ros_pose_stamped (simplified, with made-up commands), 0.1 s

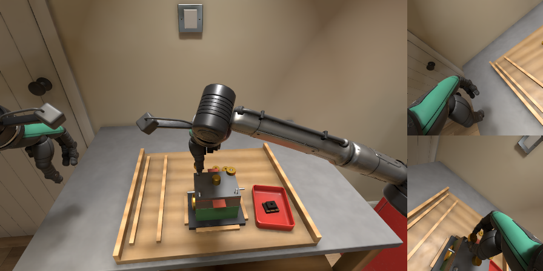R 509 -30 155, 0 0 -100, 100 0 0, 8, tips 15 31 124, 15 64 125, 6 45 63, -10 43 56, -22 41 51. L 481 257 185, 0 0 -100, -100 -1 0, 35, tips 15 -22 125, 24 -72 126, 7 -72 126, -10 -41 66, -21 -39 59. Base. Camera 151 -7 485, 82 -8 -57, -9 -100 1
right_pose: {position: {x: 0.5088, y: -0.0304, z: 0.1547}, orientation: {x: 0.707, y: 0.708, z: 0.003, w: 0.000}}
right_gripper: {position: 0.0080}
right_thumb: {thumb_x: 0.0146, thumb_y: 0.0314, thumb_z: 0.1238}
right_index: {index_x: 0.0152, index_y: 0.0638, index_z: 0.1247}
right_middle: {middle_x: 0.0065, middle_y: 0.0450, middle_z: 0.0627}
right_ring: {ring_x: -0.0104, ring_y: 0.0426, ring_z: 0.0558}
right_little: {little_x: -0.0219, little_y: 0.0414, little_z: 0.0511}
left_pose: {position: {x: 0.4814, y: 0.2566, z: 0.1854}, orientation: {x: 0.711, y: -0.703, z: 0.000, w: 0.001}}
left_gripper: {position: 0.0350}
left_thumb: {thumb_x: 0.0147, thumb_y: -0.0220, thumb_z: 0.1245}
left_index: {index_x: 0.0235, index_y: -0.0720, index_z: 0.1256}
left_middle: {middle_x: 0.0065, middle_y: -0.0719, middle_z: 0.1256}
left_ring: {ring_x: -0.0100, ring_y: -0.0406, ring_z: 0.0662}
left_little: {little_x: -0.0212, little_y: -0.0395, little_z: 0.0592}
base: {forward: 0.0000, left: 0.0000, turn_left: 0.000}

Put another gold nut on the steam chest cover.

right_pose: {position: {x: 0.5074, y: -0.0288, z: 0.1551}, orientation: {x: 0.706, y: 0.708, z: 0.001, w: -0.002}}
right_gripper: {position: 0.0000}
right_thumb: {thumb_x: 0.0159, thumb_y: 0.0405, thumb_z: 0.1214}
right_index: {index_x: 0.0165, index_y: 0.0545, index_z: 0.1221}
right_middle: {middle_x: 0.0065, middle_y: 0.0451, middle_z: 0.0627}
right_ring: {ring_x: -0.0106, ring_y: 0.0428, ring_z: 0.0554}
right_little: {little_x: -0.0212, little_y: 0.0407, little_z: 0.0512}
left_pose: {position: {x: 0.4820, y: 0.2566, z: 0.1856}, orientation: {x: 0.711, y: -0.703, z: 0.000, w: 0.001}}
left_gripper: {position: 0.0351}
left_thumb: {thumb_x: 0.0148, thumb_y: -0.0224, thumb_z: 0.1245}
left_index: {index_x: 0.0235, index_y: -0.0719, index_z: 0.1256}
left_middle: {middle_x: 0.0066, middle_y: -0.0718, middle_z: 0.1256}
left_ring: {ring_x: -0.0100, ring_y: -0.0406, ring_z: 0.0664}
left_little: {little_x: -0.0212, little_y: -0.0395, little_z: 0.0586}
base: {forward: 0.0000, left: 0.0001, turn_left: 0.000}
